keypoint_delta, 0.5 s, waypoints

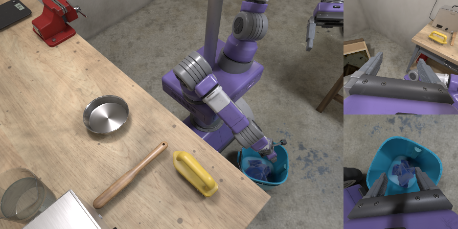R 490 1365 614, 38 91 17, 41 0 -91, 75. L 430 541 572, -17 45 -88, -97 9 24, 94. Camera 1646, -3 84 55, 100 4 0

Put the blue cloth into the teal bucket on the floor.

R492462497496499508504499491 L500500500
